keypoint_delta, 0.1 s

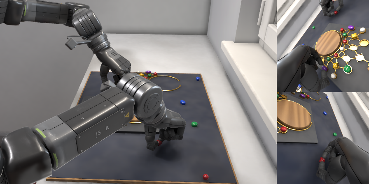R 56 475 588, 0 100 0, 62 0 78, 2, tips 18 34 106, 19 58 108, 6 43 69, -10 40 61, -21 40 55. L -68 453 821, 0 100 0, -88 0 48, 6, tips 18 -32 106, 18 -63 107, 7 -43 72, -10 -40 62, -22 -39 57. Base. Camera 491, 0 48 88, 100 -1 0

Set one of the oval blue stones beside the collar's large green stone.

R470489526503500504498500496t500507497i501493497m500500497r500500498l500500499 L548497496494499496508499506t500500500i500500500m500500501r500500502l501501502 B500500500
